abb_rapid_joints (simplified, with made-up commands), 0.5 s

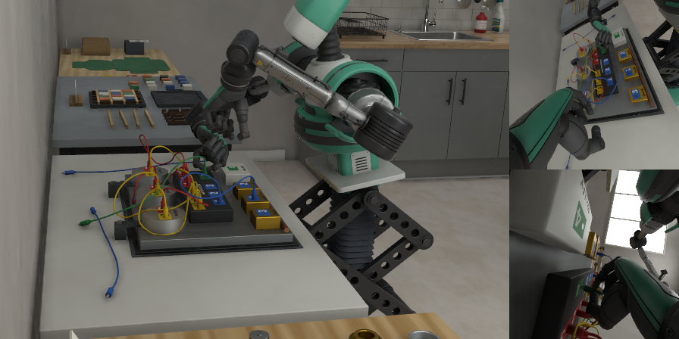R joints 54 61 -61 126 117 -40 -123, 397 -4 86, 52 66 -53, -75 66 8, 1, tips 16 35 106, 19 56 108, 7 45 63, -10 43 56, -22 42 51. L joints 88 82 -49 101 117 -104 -41, 401 370 261, -14 17 -98, -32 93 20, 11, tips 17 -28 106, 17 -66 108, 6 -43 74, -10 -41 66, -21 -39 60. Torso joints 194. Base. Camera 763 1915 680, -24 -93 -29, -97 24 4
T_ROB_R: MoveAbsJ [54.3,60.9,-61.3,125.8,117.3,-39.7,-123.3], v10, fine, tool0;
T_ROB_R: g_MoveTo 0.5;
T_ROB_R: Set_thumb [16.5,34.7,105.9];
T_ROB_R: Set_index [18.6,55.6,108.1];
T_ROB_R: Set_middle [6.7,44.7,62.8];
T_ROB_R: Set_ring [-10.2,42.9,56.0];
T_ROB_R: Set_little [-21.6,41.7,51.0];
T_ROB_L: MoveAbsJ [88.1,82.0,-48.7,101.1,116.8,-104.0,-41.4], v10, fine, tool0;
T_ROB_L: g_MoveTo 11.4;
T_ROB_L: Set_thumb [17.4,-28.4,106.0];
T_ROB_L: Set_index [17.4,-66.2,107.9];
T_ROB_L: Set_middle [5.9,-43.5,73.8];
T_ROB_L: Set_ring [-9.6,-40.6,66.0];
T_ROB_L: Set_little [-21.3,-39.0,59.7];
Set_torso [194.4];
Set_base [0.0,0.0,0.0];

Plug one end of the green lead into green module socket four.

T_ROB_R: MoveAbsJ [52.4,60.1,-61.0,123.5,120.2,-41.1,-124.7], v30, fine, tool0;
T_ROB_R: g_MoveTo 0.0;
T_ROB_R: Set_thumb [21.7,61.3,87.4];
T_ROB_R: Set_index [25.3,30.8,86.9];
T_ROB_R: Set_middle [6.6,44.7,63.1];
T_ROB_R: Set_ring [-10.4,43.3,56.2];
T_ROB_R: Set_little [-21.6,41.7,52.0];
T_ROB_L: MoveAbsJ [88.1,81.9,-48.7,101.0,116.7,-104.0,-41.5], v10, fine, tool0;
T_ROB_L: Set_index [17.3,-65.8,107.8];
T_ROB_L: Set_middle [5.8,-43.9,73.7];
T_ROB_L: Set_little [-21.2,-39.0,60.0];
